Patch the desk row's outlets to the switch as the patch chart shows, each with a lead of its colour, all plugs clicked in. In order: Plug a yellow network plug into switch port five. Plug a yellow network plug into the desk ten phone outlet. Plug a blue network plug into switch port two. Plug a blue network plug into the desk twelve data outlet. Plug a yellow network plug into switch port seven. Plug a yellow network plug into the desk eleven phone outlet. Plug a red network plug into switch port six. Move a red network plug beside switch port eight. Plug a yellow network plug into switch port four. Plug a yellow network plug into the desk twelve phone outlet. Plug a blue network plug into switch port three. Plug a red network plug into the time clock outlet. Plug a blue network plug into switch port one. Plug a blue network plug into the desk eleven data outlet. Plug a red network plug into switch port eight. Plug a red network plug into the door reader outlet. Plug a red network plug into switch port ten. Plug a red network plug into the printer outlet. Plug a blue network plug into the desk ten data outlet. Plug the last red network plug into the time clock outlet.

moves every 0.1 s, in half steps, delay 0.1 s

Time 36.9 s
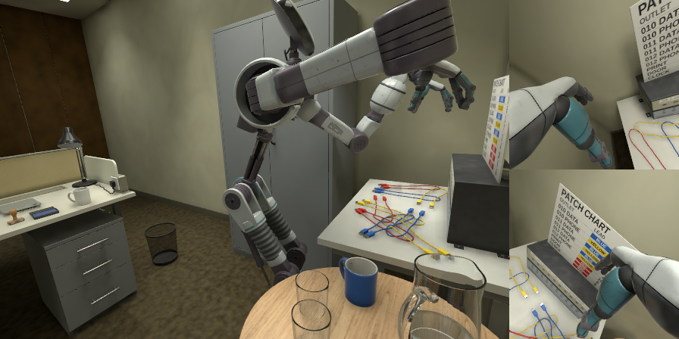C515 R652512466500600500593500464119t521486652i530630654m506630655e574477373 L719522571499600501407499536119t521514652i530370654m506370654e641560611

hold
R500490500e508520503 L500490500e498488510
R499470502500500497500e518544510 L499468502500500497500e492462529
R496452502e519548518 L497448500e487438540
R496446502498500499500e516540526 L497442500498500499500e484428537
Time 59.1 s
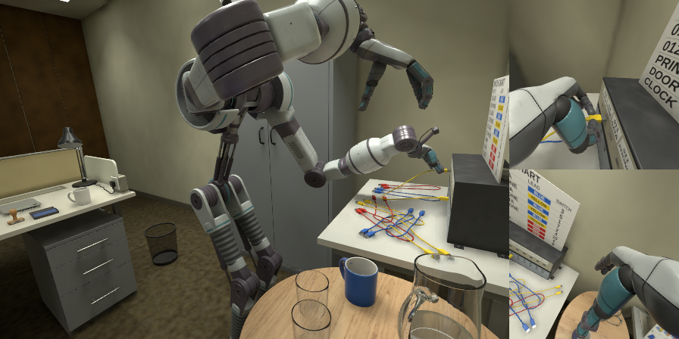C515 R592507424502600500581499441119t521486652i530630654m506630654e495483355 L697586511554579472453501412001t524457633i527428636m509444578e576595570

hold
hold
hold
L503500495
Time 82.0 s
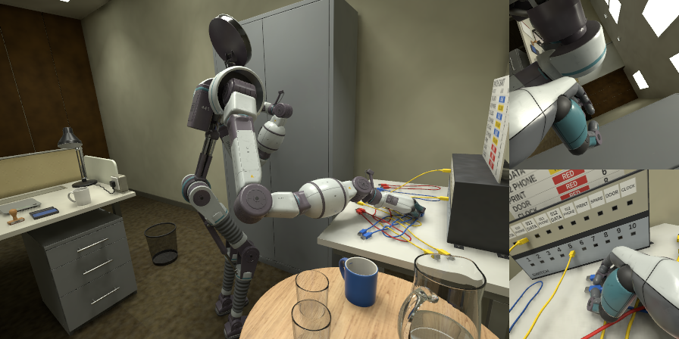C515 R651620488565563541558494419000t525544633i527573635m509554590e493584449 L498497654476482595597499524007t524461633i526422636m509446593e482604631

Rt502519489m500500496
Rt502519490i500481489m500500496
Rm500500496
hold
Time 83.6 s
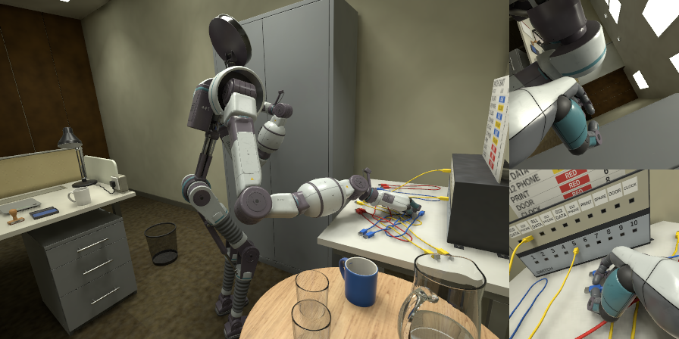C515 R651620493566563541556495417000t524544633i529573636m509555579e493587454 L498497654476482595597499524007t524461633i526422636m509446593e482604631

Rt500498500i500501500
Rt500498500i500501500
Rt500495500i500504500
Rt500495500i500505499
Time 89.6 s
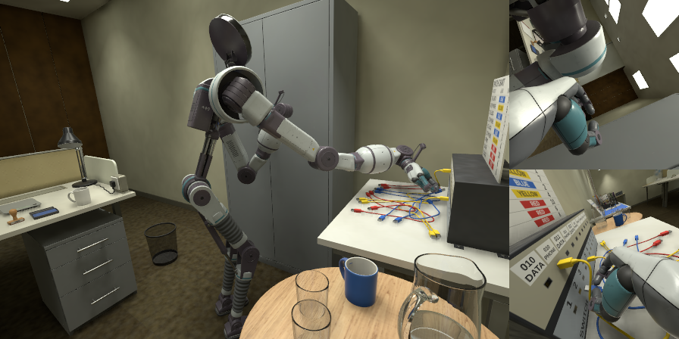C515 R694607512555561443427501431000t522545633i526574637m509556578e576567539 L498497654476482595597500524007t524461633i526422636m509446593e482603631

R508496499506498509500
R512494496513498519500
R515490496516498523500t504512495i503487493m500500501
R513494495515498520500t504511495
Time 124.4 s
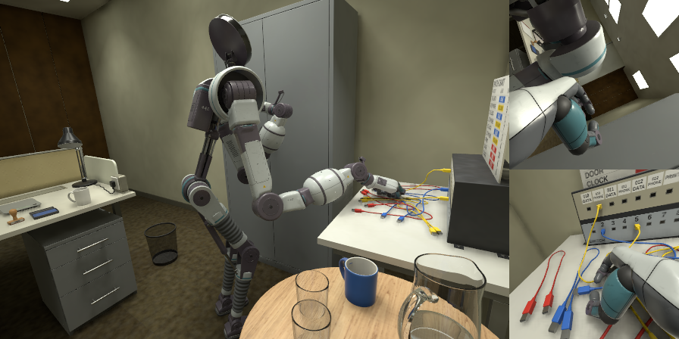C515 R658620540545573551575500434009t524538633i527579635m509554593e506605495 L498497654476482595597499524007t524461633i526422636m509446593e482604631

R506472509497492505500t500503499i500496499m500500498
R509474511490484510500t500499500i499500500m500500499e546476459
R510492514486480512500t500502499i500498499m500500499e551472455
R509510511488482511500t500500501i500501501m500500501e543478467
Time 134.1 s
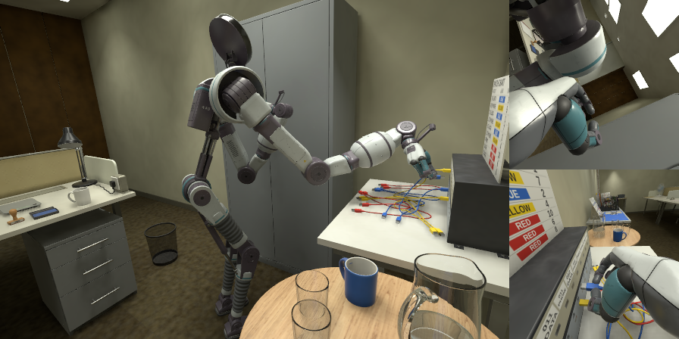C515 R675587490541581459429500430000t523544633i528573636m509556578e566579531 L499497653476482596597500524007t524461633i526422636m509446593e482603631

R505500496
Rt502516492i503482489
Rt502512494i503485491m500500499
Rt501507497i501489494m500501498
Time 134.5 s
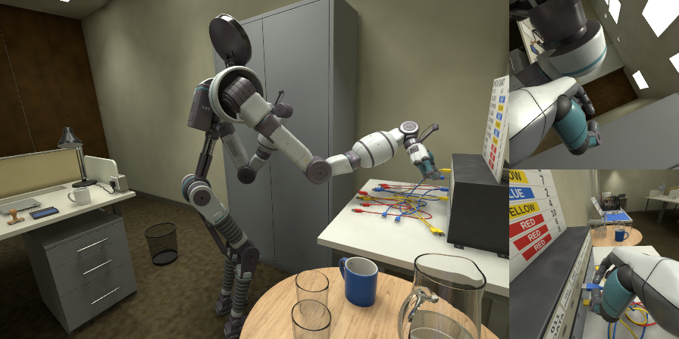C515 R676587489541581459429500430000t522544633i530573636m509556578e566579530 L498497654476482595597500524007t524461633i526422636m509446593e482603631

Ri499491495m500500499
Rt501507497i501490494
Rm500500501
hold
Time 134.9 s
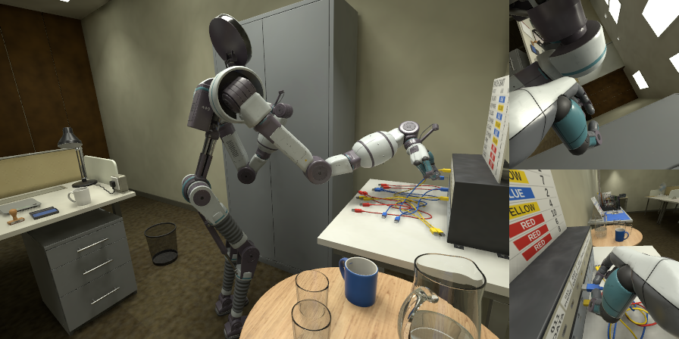C515 R676587489541581459429500430001t522543633i528572636m509556577e566579530 L498497654476482595597500524007t524461633i526422636m509446593e482603631

hold
R502498497502502504500
R507496493508504510500
R511494491509506511500e530470513
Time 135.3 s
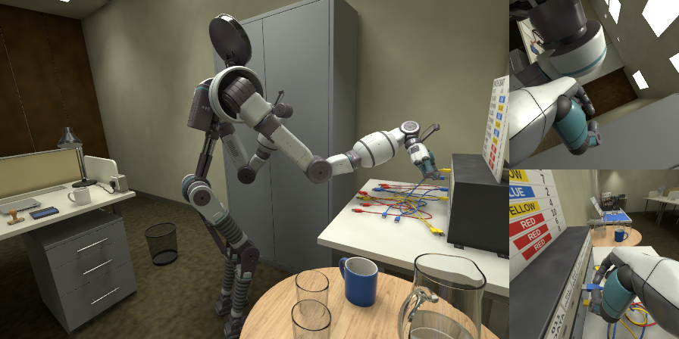C515 R676586488538584460428500431001t522543633i528572636m509556578e568576530 L498497654476482595597500524007t524461633i526422636m509446593e482603631

R510498492t500508496e521478519
R509500494500500503500t500508497e510490514
R506498495e507494507
Rt501509497i502489494
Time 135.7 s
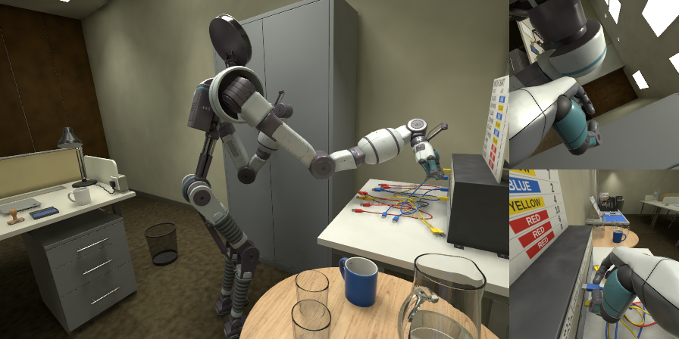C515 R678586487534586462427499432001t521543633i528572636m509556578e571573533 L498497654476482596597500524007t524461633i526422636m509446593e482604631

R504500498t501511495i502487492
Rt502513494i502485491
Rt502515493i502484490
Rt503517492i503482488
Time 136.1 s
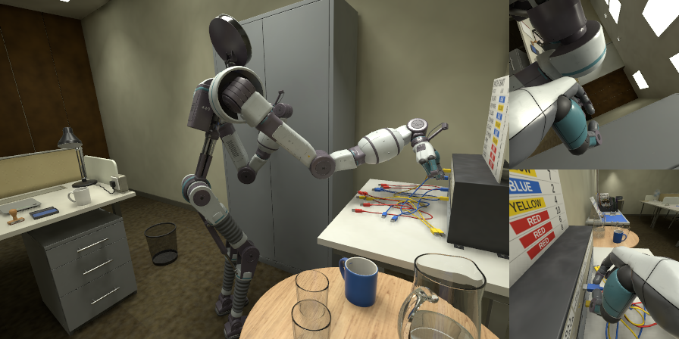C515 R678586487535585461427499432000t520544632i527573636m509556578e572573534 L498497654476482595597500524007t524461633i526422636m509446593e482604631

Rt503515493i504483489
Rt503516492i503481488
Rt503517492i503481488
hold
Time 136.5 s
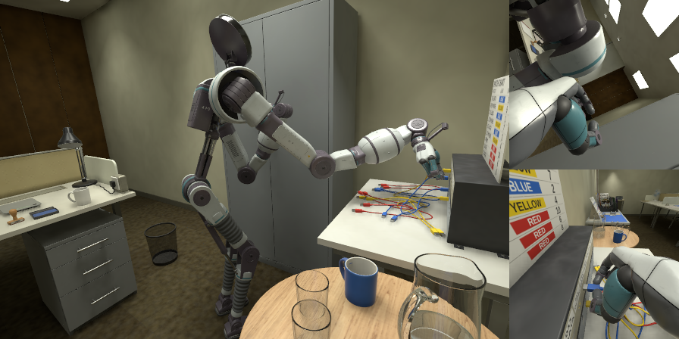C515 R678586487535585461427499432000t520544632i529572636m509556578e571573533 L498497654476482595597500524007t524461633i526422636m509446593e482604631

Rt503517491
hold
hold
R502500501500502500500
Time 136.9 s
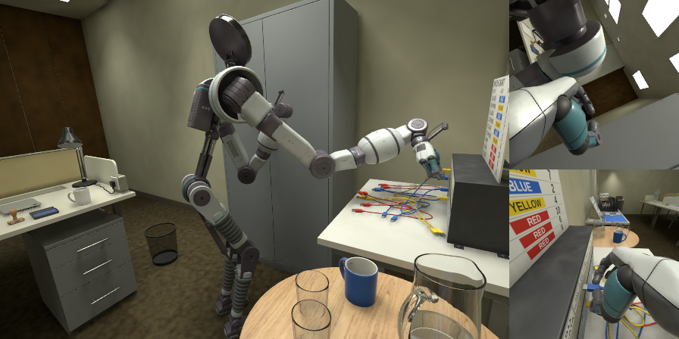C515 R678586487535585461427499432000t520544632i529572635m509556578e572573533 L498497654476482595597500524007t524461633i526422636m509446593e482604631

R503498502500504500500
R506498499
R508498496
R509500494
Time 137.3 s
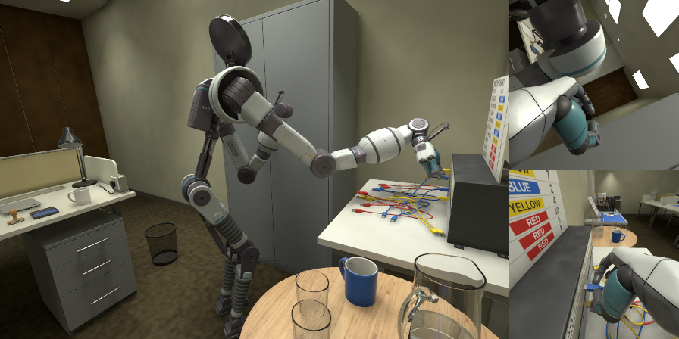C515 R679586487534585461426499433000t519545632i529572635m509556578e573572534 L498497654476482595597499524007t524461633i526422636m509446593e482604631

R512500494
R513502492
R513502492
R513500492
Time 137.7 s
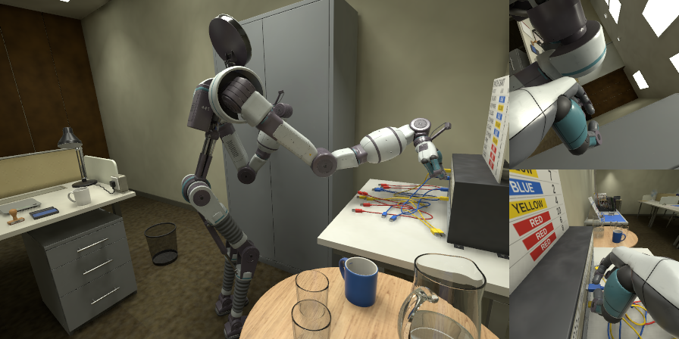C515 R680586486534585461426499433000t518545631i529572635m509556578e574571533 L498497654476482595597499524007t524461633i526422636m509446593e482604631

R514500490
R513502492t507516493
hold
hold
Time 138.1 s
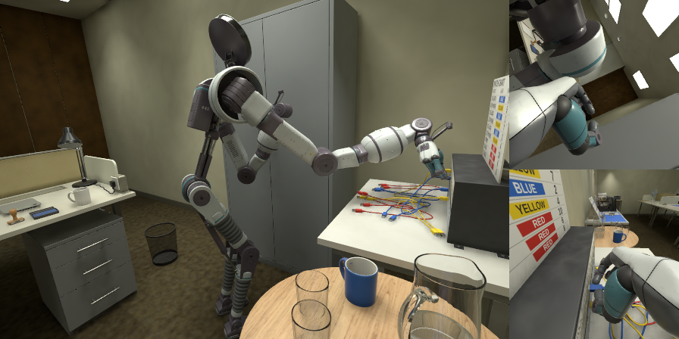C515 R681586485534585461426499433000t517545632i529572636m509556578e574570533 L498497654476482595597499524007t524461633i526422636m509446593e482604631

hold
hold
Rt506513495i501484490
R508502496t502505498i500494497
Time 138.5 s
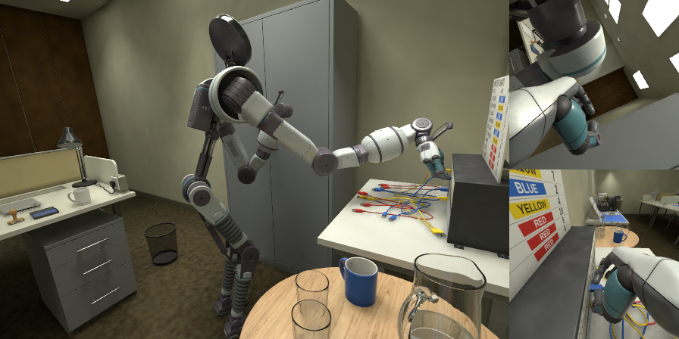C515 R681586485534585461426499433000t517545632i529572636m509556578e575570533 L498497654476482595597499524007t524461633i526422636m509446593e482604631

Rt500499500i501500500
Ri501500500
Ri500501500
Rt501499500
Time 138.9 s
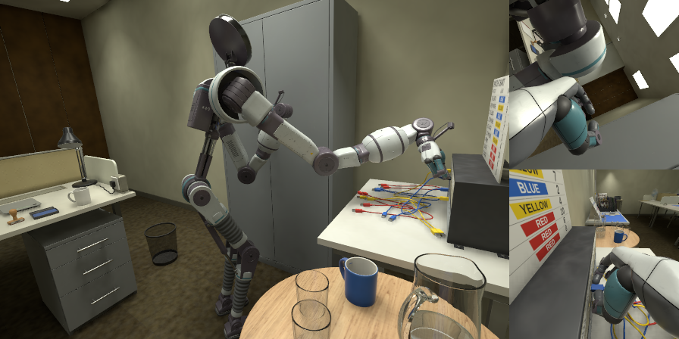C515 R682586484534585461426499433001t516544632i529574636m509556578e575569533 L499497654476482595597500524007t524461633i526422636m509446593e482604631

Rt501498500i500502500
R497500500t500497500
R486502510498496496500t500498500
R473504521495494494500t507502501i497498499m500498515
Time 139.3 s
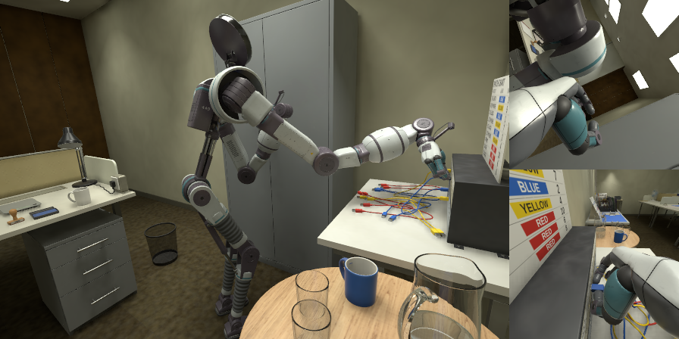C515 R681586485536585461427499432005t517541632i529576636m509556578e573571533 L499497654476482595597500524007t524461633i526422636m509446593e482603631

R471508524493492493500t508505501i498494499
R475506519496494492500t506505501
R486506510498496496500t502504501i500501500
Rt501502499i501497499
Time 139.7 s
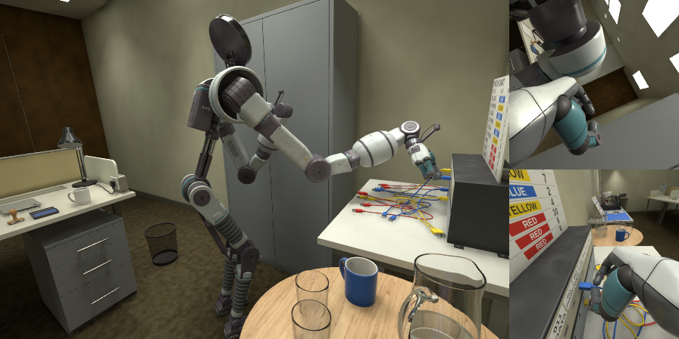C515 R676587489542582460430501429000t524546633i527571635m509554593e566579534 L498497654476482595597499524007t524461633i526422636m509446593e482604631

R507500497t501508495i502490495m500500497
R511498495t502515491i503483491m500499496
R512496494t500502500i500498500m500500501
R513496492t502508496i501492496m500500499
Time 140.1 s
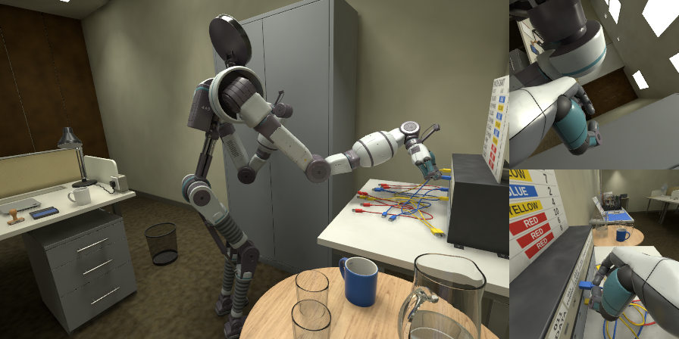C515 R677587489541582460430500429000t523548632i528569634m509554590e567578534 L498497654476482595597499524007t524461633i526422636m509446593e482604631

R515498489t503515492i502485492m500500496
R518498488t504517491i504483490m500500496
R521498488m500500496
R524498487i501482490m500500496
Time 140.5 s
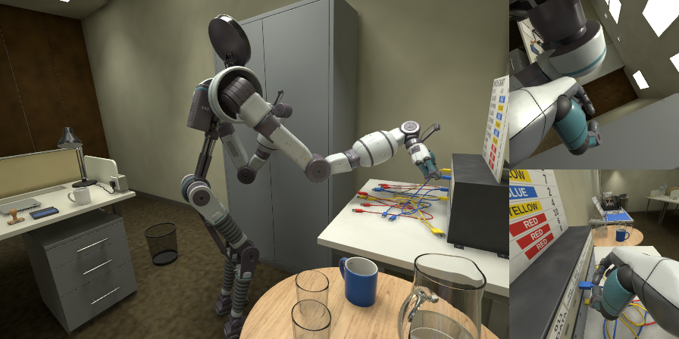C515 R677587489541582459429500429000t521551631i527570634m509554587e567577534 L498497654476482595597499524007t524461633i526422636m509446593e482604631

hold
Rm500500496
Rt505515491m500500496
hold
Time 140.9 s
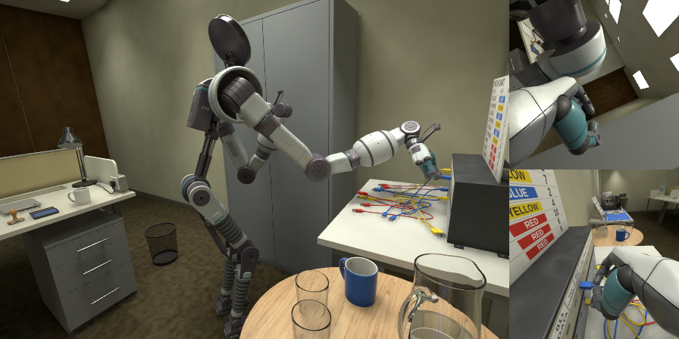C515 R677587489541581459429501429000t522551631i528570634m509554581e567577534 L498497654476482596597499524007t524461633i526422636m509446593e482604631

R519498487m500501498
R511498491
R502498494m500501499
R501498496t504509494i502487493m500500502
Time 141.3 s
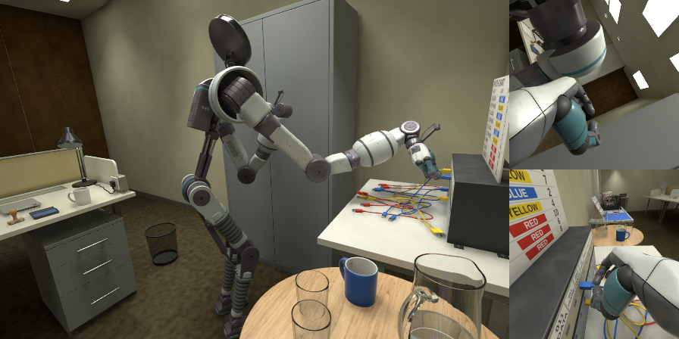C515 R677587489542581459430501429000t522551632i528570634m509555579e567578534 L498497654476482595597499524007t524461633i526422636m509446593e482603631

R501498498t503499499i500498498m500500507
Rt502491502i498505501m500497510
Rt502490502i498507501m500499510
Rt501491501i498507501m500500507
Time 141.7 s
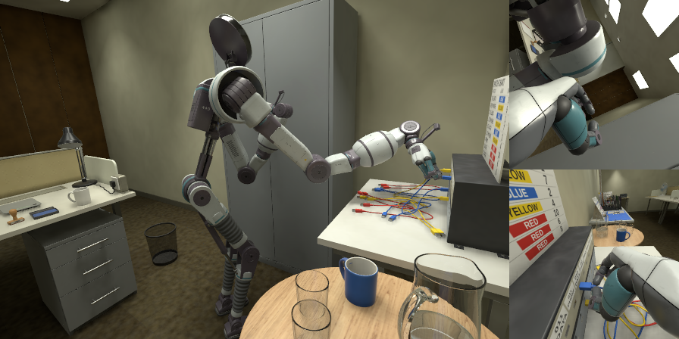C515 R677586488541582460430500429000t524544633i527573635m509553589e567578534 L498497654476482595597500524007t524461633i526422636m509446593e482603631

Rt501496501i499503501
R496498502
R476488513t500501500i500499500
R456476525498498499500
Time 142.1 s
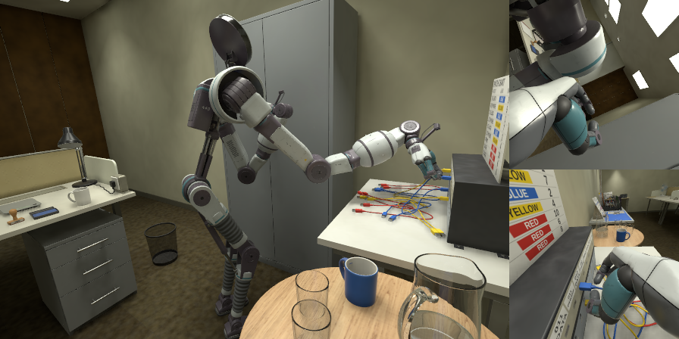C515 R675585489541582460430500429005t524540634i526577636m509554593e565579535 L499497653476482595597500524007t524461633i526422636m509446593e482604631

R435462527493486493500
R421456523489474488500t500499500i500501500
R423460509485462482500e393578454
R435464496484454477500e386572433
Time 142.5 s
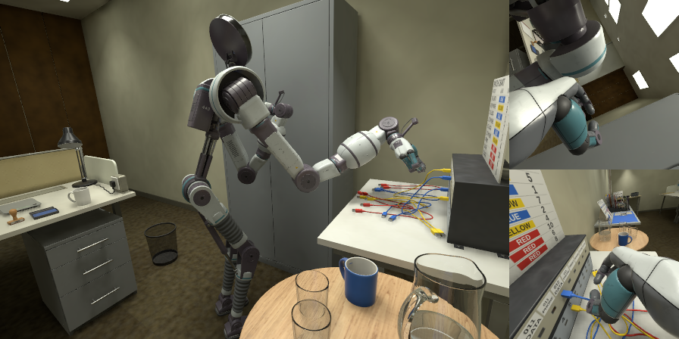C515 R660576494555575463444501417005t524540633i526577636m509554593e547593531 L498497654476482595597500524007t524461633i526422636m509446593e482604631

R443470487486452475500t500499500e380564424
R447472485487450474500e377552417
R450472480491450472500e374540405
R452470474495450469500e374528395
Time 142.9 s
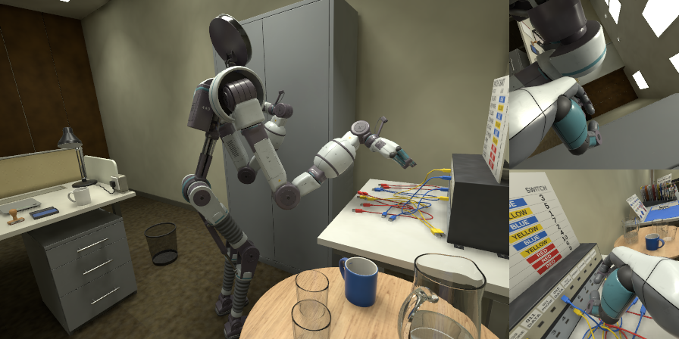C515 R650569491579559482478500403006t524539633i526577636m509554593e521604513 L499497654476482595597500524007t524461633i526422636m509446593e482604631

R454468468497450469500e369514387
R454468465499450470500e368500381
R456466465502456472500e381486388
R459470464503464478500e399478400
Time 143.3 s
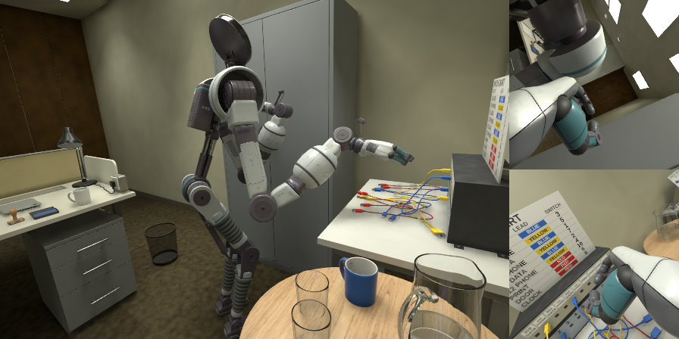C515 R641562485590541511512500401007t524539633i526577636m509554593e495605489 L498497653476482595597500524007t524461633i526422636m509446593e482603631

R467470467501476484500e428478425
R474476474501488491500
R488486486
hold
